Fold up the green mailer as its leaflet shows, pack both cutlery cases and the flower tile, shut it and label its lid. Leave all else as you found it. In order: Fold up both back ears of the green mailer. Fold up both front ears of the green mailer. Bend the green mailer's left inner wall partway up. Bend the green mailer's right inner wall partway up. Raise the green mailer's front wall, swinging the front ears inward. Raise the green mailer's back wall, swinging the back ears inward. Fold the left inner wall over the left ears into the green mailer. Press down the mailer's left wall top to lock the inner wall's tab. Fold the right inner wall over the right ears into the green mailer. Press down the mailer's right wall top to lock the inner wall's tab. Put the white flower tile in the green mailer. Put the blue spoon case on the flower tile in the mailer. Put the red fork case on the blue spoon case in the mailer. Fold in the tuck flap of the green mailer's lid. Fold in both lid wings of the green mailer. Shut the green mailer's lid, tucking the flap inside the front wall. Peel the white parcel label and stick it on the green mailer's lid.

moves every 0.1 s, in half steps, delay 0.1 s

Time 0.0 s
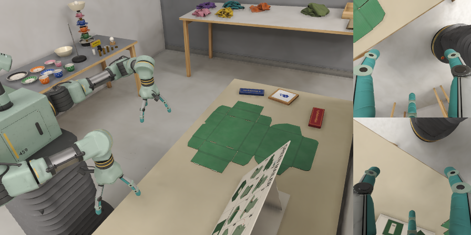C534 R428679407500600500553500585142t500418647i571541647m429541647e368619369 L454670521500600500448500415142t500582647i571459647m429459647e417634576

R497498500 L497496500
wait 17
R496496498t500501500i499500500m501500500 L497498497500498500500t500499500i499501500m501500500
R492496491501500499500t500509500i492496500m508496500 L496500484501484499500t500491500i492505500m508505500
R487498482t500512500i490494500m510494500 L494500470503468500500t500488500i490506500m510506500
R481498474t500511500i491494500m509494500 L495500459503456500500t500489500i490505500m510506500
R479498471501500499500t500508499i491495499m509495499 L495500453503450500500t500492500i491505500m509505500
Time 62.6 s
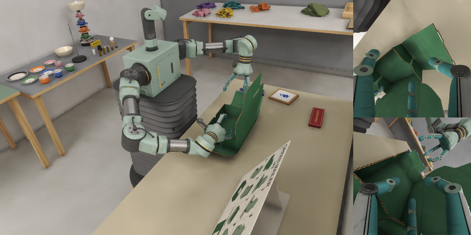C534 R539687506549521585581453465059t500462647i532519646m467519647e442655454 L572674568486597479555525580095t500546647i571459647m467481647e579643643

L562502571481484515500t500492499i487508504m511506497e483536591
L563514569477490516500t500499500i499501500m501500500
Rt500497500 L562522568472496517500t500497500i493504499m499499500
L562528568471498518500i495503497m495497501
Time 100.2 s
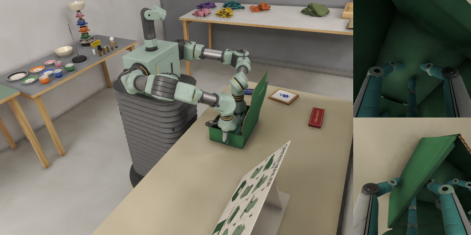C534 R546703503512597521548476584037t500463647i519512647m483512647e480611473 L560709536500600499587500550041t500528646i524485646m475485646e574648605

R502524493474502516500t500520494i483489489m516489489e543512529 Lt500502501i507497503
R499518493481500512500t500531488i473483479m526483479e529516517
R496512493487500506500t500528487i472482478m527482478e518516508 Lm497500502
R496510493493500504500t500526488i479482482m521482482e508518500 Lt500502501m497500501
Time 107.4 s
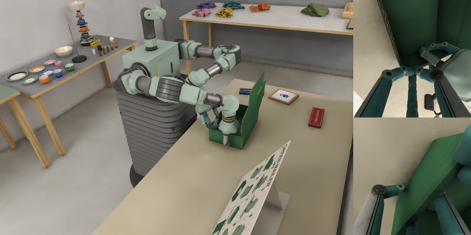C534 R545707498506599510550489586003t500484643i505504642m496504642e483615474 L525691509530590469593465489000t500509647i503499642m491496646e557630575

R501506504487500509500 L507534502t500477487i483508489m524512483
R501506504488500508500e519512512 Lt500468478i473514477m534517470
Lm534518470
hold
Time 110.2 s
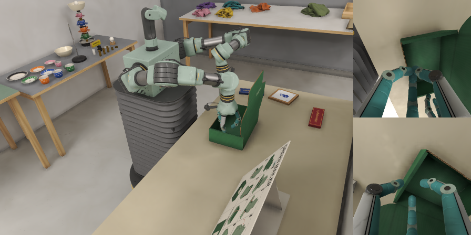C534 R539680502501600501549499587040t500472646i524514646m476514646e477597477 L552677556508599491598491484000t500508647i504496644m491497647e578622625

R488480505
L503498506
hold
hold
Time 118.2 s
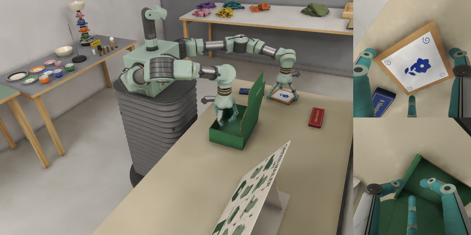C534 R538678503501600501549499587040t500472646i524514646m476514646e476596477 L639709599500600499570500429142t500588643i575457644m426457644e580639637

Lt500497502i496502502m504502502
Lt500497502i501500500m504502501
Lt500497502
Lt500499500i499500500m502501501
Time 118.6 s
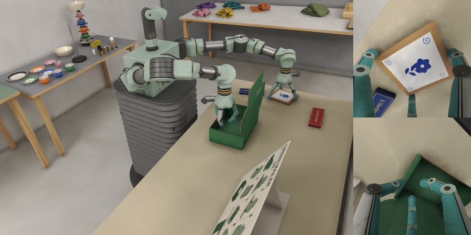C534 R538678503501600501549499587040t500472646i524514646m476514646e476596477 L639709599500600499570500429142t500585645i575457644m430459646e580639637

Lt500494502i490505504m509506504
Lt500487504i481510507m519511506
Lt500482505i475514507m526515506
hold
Lm525513505
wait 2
R483496496 L497478500
R471496492 L497452500
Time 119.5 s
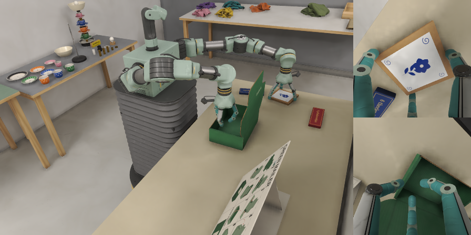C534 R538678503501600501549499587040t500472646i524514646m476514646e475596477 L639709599500600499570500429142t500582646i572459645m432461647e580638637

R457496488 L497414500
R452496486 L493384498
R450496486 L487368498
R452494486 L476370497
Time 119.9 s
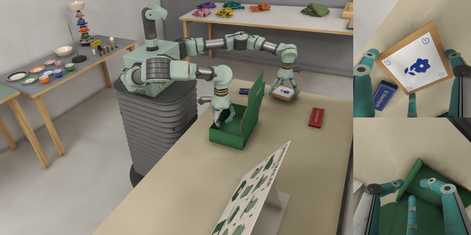C534 R532678502501600501549499587040t500472646i524514646m476514646e470595474 L639697599500600499570500429142t500582646i572459645m432461647e579630638

R454496488 L449398495500498500500
R455496487 L418432491500496500500
R455496487e469492490 L386464488500492500500
R454494488e469494490 L366482484500492500500
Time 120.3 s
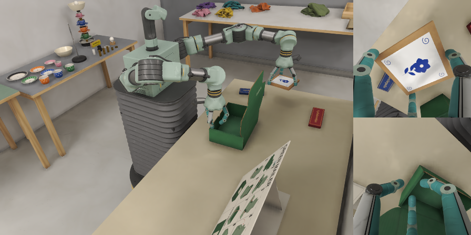C534 R525678499501600501549499587040t500472646i524514646m476514646e463594471 L629681598500600499571500430142t500582646i572459645m432461647e577622647

R454496488 L355492483500492500500
R454496488 L351496482500492500500
R452496486e466512480 L352496480500490500500
R452496486e462518476 L351496479500490503500
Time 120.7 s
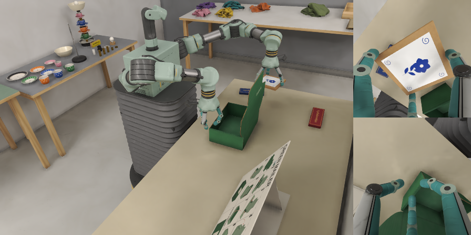C534 R519677498501600501549499587040t500472646i524514646m476514646e457593469 L609681596501600500574499433142t500582646i572459645m432461647e575621659

R454496485e462520476 L358496472500490503500i477514506m525512505
R454496488e463514480 L366496460500490503500
R455496487e462508486 L383496434500490500500
R454496488e461506487 L398498409500492500500
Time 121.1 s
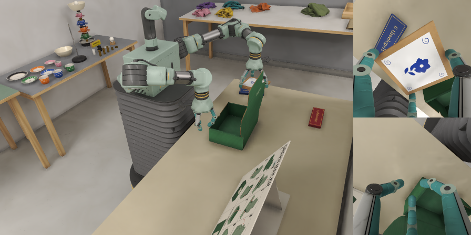C534 R512677495501600501549499587040t500472646i524514646m476514646e450595466 L587680591500600500578500437142t500582646i573460645m432461648e574621659

R452496486 L412496388500492500500
R452496486e458514484 L419498379500492503500
R454496488e458524481 L422496376500490503500
R454496488e457522482 L424496375499490501500
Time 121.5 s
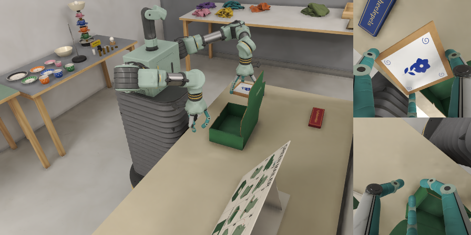C534 R504677493501600501549499587040t500472646i524514646m476514646e442597463 L573681574500600500581500441142t500582646i573460646m432461648e578621642

R454496488e457520485 L422496376500490500500i476512506m525513505
R454496488e457514488 L422496376499492499500
R455494489e458520487 L422496376499492499500
R455496489e460530485 L424496375497492500500
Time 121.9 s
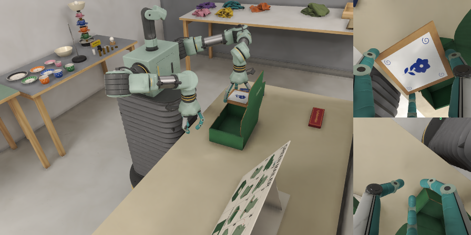C534 R497676491501600501549499587040t500472646i524514646m476514646e434600461 L560680551500600500584500446142t500582646i572460646m432461647e577621620

R455496489e457530485 L424496375499490501500
R455496489 L426498380499490501500
R466496493 L445496412
L467498452499496499500
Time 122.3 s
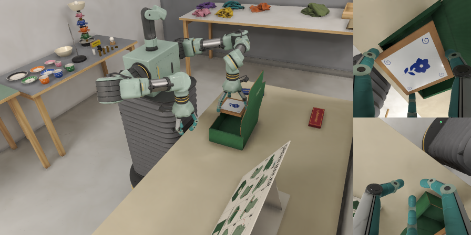C534 R491676489501600501549499587040t500472646i524514646m476514646e427604459 L550680534499600500586501450142t500582646i572460646m432461647e571621599

hold
Lt499484504i476511506m524514505
hold
hold
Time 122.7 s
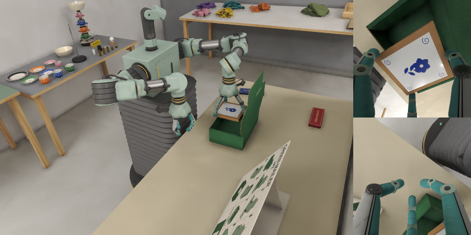C534 R489676489501600501549499587040t500472646i524514646m476514646e426604459 L547681530500600500587500451142t500582646i572459646m432461647e570621597

hold
hold
L501496504
hold
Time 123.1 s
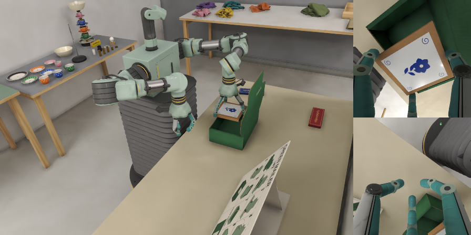C534 R489676488501600501549499587040t500472646i524514646m476514646e426604459 L547681530500600500587500451142t500582646i572459646m432461647e570621597

hold
hold
hold
L517530492
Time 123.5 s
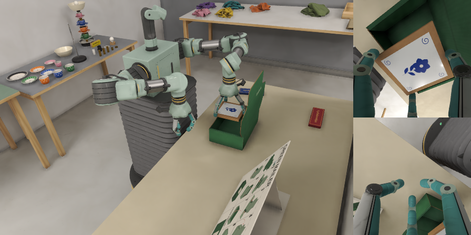C534 R489676489501600501549499587040t500472646i524514646m476514646e426604459 L547681530500600500587500451142t500582646i572459646m432461647e570621597

L533564483
L535596482
L523604490
L509600498
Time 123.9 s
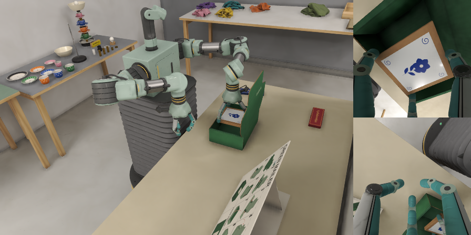C534 R489676488501600501549499587040t500472646i524514646m476514646e426604459 L552695527500600500587500451142t500582646i572459646m432461647e570629595

L500588503
L498572504t499485504i476512506m525513505
L498554504t499485504
L500532503t499485504
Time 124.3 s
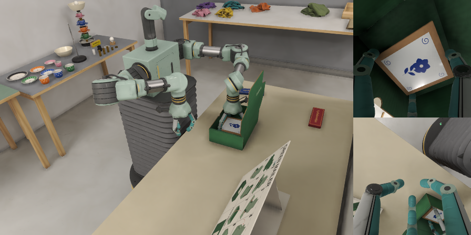C534 R489676489501600501549499587040t500472646i524514646m476514646e426604459 L552707527500600500587500451142t500582646i572459646m432461647e571638595

Lt499485504
Lt499485504
Lt499485504
Lt499485504
Lt499485504
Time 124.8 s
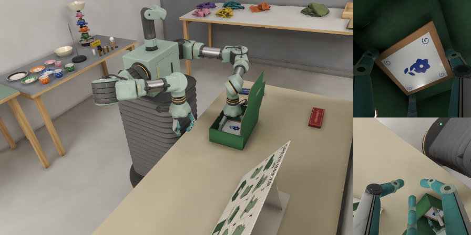C534 R489676489501600501549499587040t500472646i524514646m476514646e426604459 L552708527500600500587500451142t500582646i573459645m431461647e571639595

L500502503t499492503i488506505m513506504
Lt500501500i500500501m500500501
Lt500502500i501499500m499499500
Lt500503499i502499499m498499499
Lt500503498i502499498m498499498
hold
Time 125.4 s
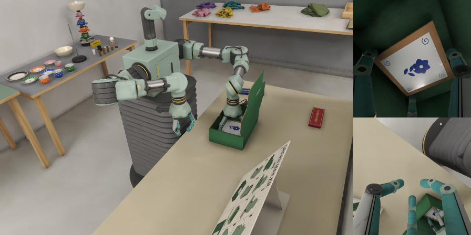C534 R489676489501600501549499587040t500472646i524514646m476514646e426604459 L552709527500600500587500451142t500586644i575458644m429460646e571640595

Lt500502499m498499499
Lt500501500i500499500
Lt500500501i499500501m499499500
Lt500499501m499499500
L499484501
L499460501t500499500
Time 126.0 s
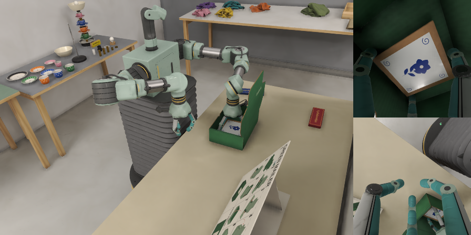C534 R489676489501600501549499587040t500472646i524514646m476514646e426604459 L552708527500600500587500451142t500586645i575457644m426458645e571639595

L499426501t500499500i499500500
L498396504
L502380509500502500500
L508380520500508500500m500499499
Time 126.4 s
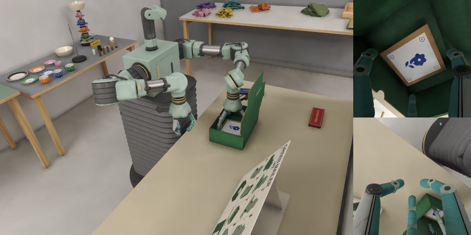C534 R489676489501600501549499587040t500472646i524514646m476514646e426604459 L552695527500600500587500451142t500585645i574457644m426458645e571630595

L519402545500518500500
L536436575500530500500e522462572
L549468604501540501500
L558488620501548501500
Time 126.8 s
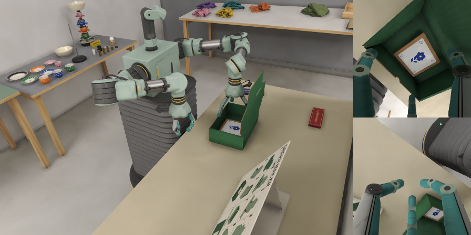C534 R489676489501600501549499587040t500472646i524514646m476514646e426604459 L557683536500600500580499440142t500585645i574457644m426457644e573622605

L562498627500552500500
L562500630500552500500
L562502630500552500500
L561500629500552500500
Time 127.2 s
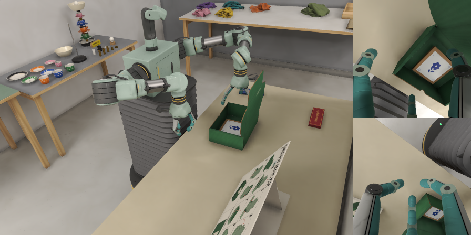C534 R489676489501600501549499587040t500472646i524514646m476514646e426604459 L567683556500600499560499420142t500585645i574457644m426457644e578621626

L562502627500554500500
L562502627500554500500
L563502629501554501500
L562502630501552501500
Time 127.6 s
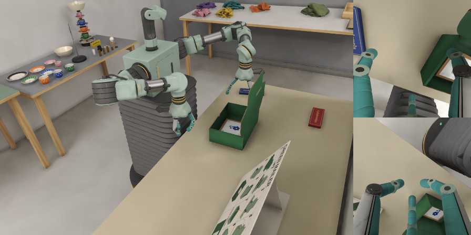C534 R489676489501600501549499587040t500472646i524514646m476514646e426604459 L578683579500600499530499405142t500585645i574457644m426457644e577620647

L562500630500552500500
L561500629501552499500
L562500627501554499500
L562500627501554499500
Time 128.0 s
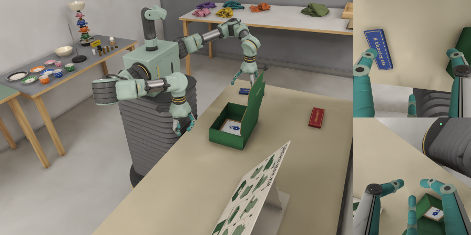C534 R489676489501600501549499587040t500472646i524514646m476514646e426604459 L587684597499600500506500400142t500585645i574457644m426457644e572621666

L562502627500554500500
L562502627500552500500
L550502606500544500500
L531500569
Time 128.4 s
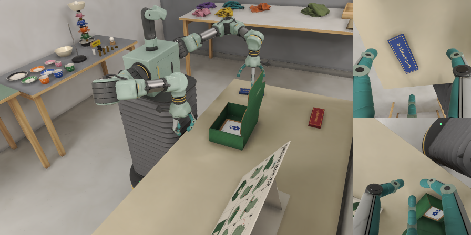C534 R489676489501600501549499587040t500472646i524514646m476514646e426604459 L597685617499600499478499402142t500585645i574457644m426457644e566623680

L513498532501514499500
hold
hold
hold
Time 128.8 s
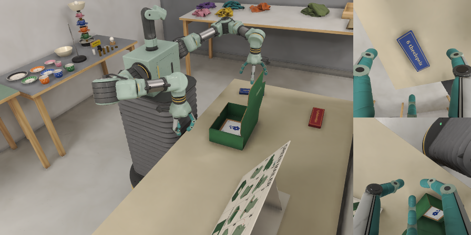C534 R489676489501600501549499587040t500472646i524514646m476514646e426604459 L599685621499600500472500404142t500585645i574457644m426457644e565623682

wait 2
L500510500t500490502i494503502m506504502
L500524500t500487502i491505502m509505502
L500536500
L499540501t500491500i489506501m511507501
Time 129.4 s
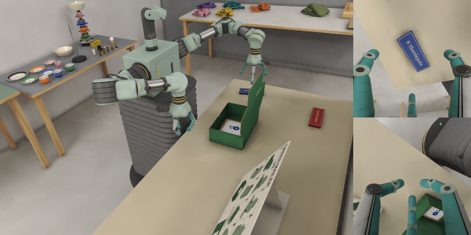C534 R489676489501600501549499587040t500472646i524514646m476514646e426604459 L599687620499600500472500404138t500575647i568461646m432461646e565625682

L499540501t500493500i489506501m511507501
L499540501500502500500t500494500i489506500m511506500
L499538501t500495500i496502500m504502500
L499536501t500495500i497502500m504502500
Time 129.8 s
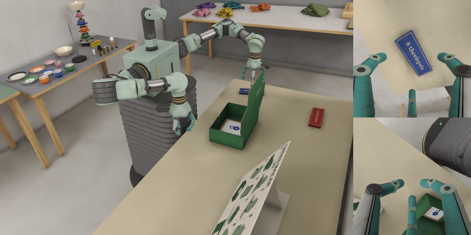C534 R489676489501600501549499587040t500472646i524514646m476514646e426604459 L600694621499600500472500404114t500566647i556468647m445468647e566627682

L499532501t500501500i498501500
L499530501t500499501i489507500m511506500
L499526501t500498500i498501500m501501500
L499524501t500495500i495503500m505503500
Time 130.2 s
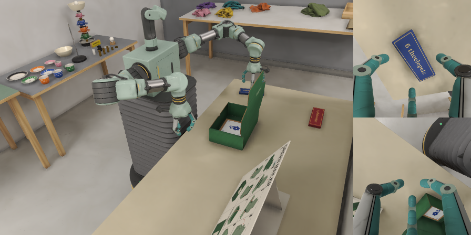C534 R489676489501600501549499587040t500472646i524514646m476514646e426604459 L600700621499600500471500404103t500564647i550471647m451471647e566630681

L499520501t500498499i504498500m496498500
L499518501
L499518501
L497516500
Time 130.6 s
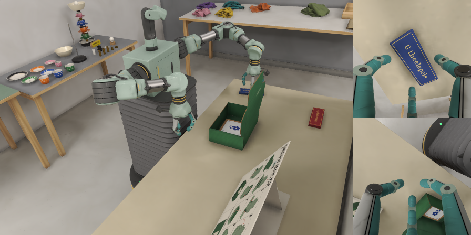C534 R489676489501600501549499587040t500472646i524514646m476514646e426604459 L600704621499600500471500404105t500561647i552470647m448470647e566631681

L497518500
L497518500
L497518500
L500516500
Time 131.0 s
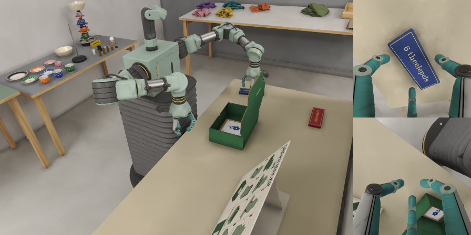C534 R489676489501600501549499587040t500472646i524514646m476514646e426604459 L600707621499600500471500404106t500561646i552470647m448470647e567632681

hold
hold
L497500500
hold
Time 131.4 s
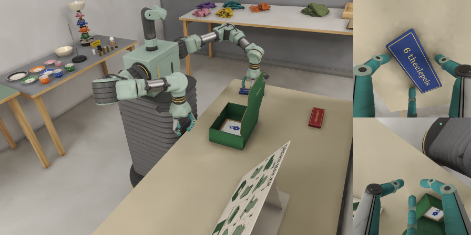C534 R489676489501600501549499587040t500472646i524514646m476514646e426604459 L600709621499600500471500404106t500561646i552470647m448470647e567633681

hold
hold
Lt500493500i496502500m504502500
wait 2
Li496502500m504502500
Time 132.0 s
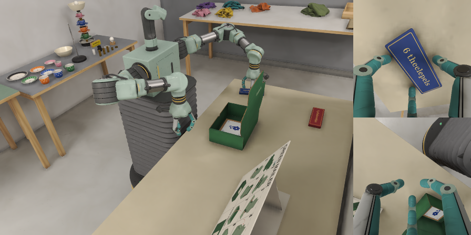C534 R489676489501600501549499587040t500472646i524514646m476514646e426604459 L600709621499600500471500404096t500555646i549472647m451472647e567633681

Li496502500m504502500
Li496502500m504502500
Lt500498500i496502500m504502500
Lt500497500i496503500m504503500
Lt500496500i496503500m504503500
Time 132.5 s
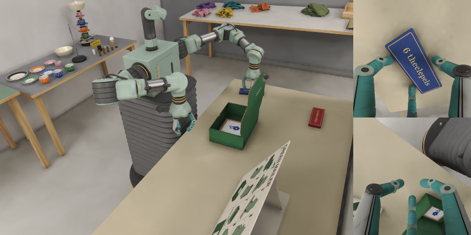C534 R489676489501600501549499587040t500472646i524514646m476514646e426604459 L600709621499600500471500404087t500553646i544474647m456474647e567633681

Lt500495500i496503500m504503500
Lt500495500i496502500m504502500
Lt500500501i496502500m504502500
Lt500501500i496502500m504502500
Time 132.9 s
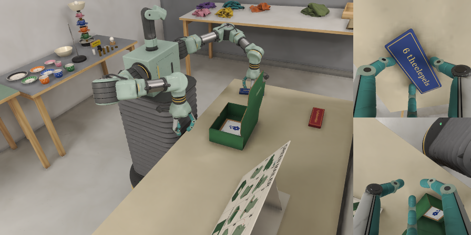C534 R489676489501600501549499587040t500472646i524514646m476514646e426604459 L600709621499600500471500404078t500549647i540477647m460477647e567633681

Li496503500m504503500
Li496503500m504503500
Li495503500m505503500
Lm500500499
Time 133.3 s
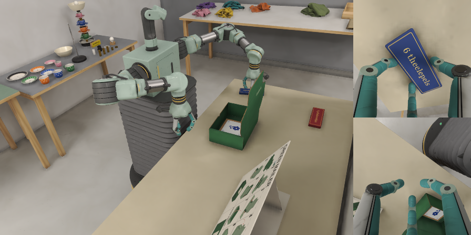C534 R489676489501600501549499587040t500472646i524514646m476514646e426604459 L600709621499600500471500404073t500551647i535479647m465479647e567633681

Li495503500
Li495503500
Li495504499m499500500
Lt500497500i497503499m503502500
Lt500492500i493506498m509505499
Lt500487499i488508496m514508497
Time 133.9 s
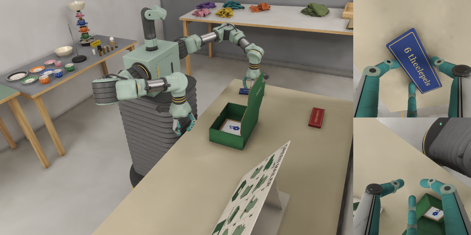C534 R489676489501600501549499587040t500472646i524514646m476514646e426604459 L600709621499600500471500404069t500551647i531481647m466480646e567633681

Lt500487499i488509496m512508497
Lt500485498i488510496m509509498
Lt500484497i492511496m505508498
Lt500485498i494511497m504508498
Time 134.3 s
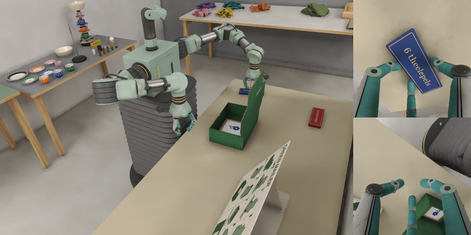C534 R489676489501600501549499587040t500472646i524514646m476514646e426604459 L600709621499600500471500404060t500550647i525482646m473481645e567633681

Lt500486498i495512497m504509498
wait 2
Li496513497m503510498
hold
L499494499m502509498
hold
Li497512497m501509498
hold
L497496500
Li497512498m500510499
hold
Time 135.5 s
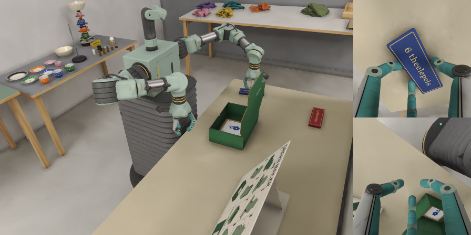C534 R489676489501600501549499587040t500472646i524514646m476514646e426604459 L600709621499600500471500404060t500551646i526483646m472483645e567633680

L497486500
L497466500e500482497
L497436500
L499404501
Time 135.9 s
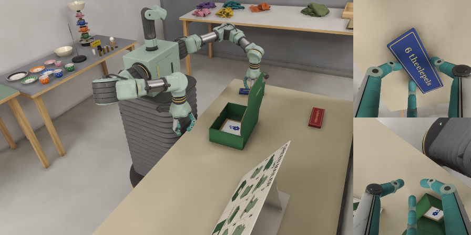C534 R489676489501600501549499587040t500472646i524514646m476514646e426604459 L600705621499600500471500404060t500552646i525483646m472484646e567631681

L497382497
L495372494500498500500
L484386477500490500500
L473414452500480500500
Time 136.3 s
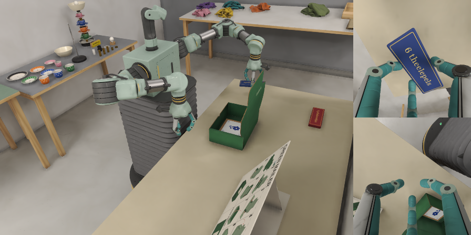C534 R489676489501600501549499587040t500472646i524514646m476514646e426604459 L600689620499600500472500404060t500552646i525483646m472484646e565624681

L457446423500468500500
L447472400500460500500
L439488388500454500500
L437496384500452500500e537486410
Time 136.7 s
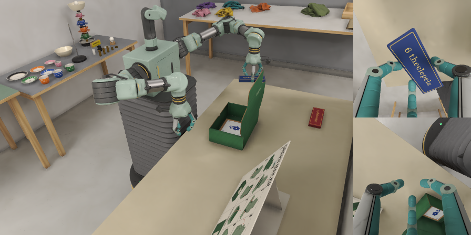C534 R489676489501600501549499587040t500472646i524514646m476514646e426604459 L594681608500600500488500401060t500552646i525484646m472484646e569620673

L436498382500450500500
L436498382500450500500
L433496382499450501500
L435496381497450500500
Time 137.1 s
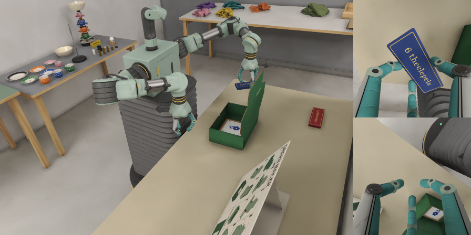C534 R489676489501600501549499587040t500472646i524514646m476514646e426604459 L583681587500600501518501402060t500552646i525484646m472484646e575619657

L436496382497450500500
L436496382499450499500
L437498384500450500500
L435498384500450500500
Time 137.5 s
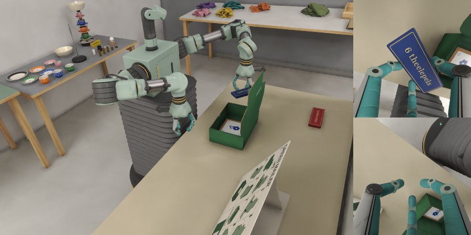C534 R489676489501600501549499587040t500472646i524514646m476514646e426604459 L573680568500600500544500410060t500552646i525484646m472484646e577619639

L435498384500450500500
L435496384497450500500
L437496384499450499500
L437496384497450500500
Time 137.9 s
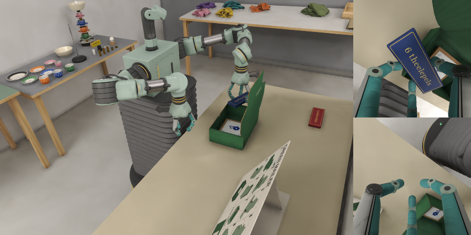C534 R489676489501600501549499587040t500472646i524514646m476514646e426604459 L563680550500600500567500426060t500552646i525484646m472484646e576620619

L437498384500450500500
L436498385499450501500
L445496404500460500500
L465496440499474499500
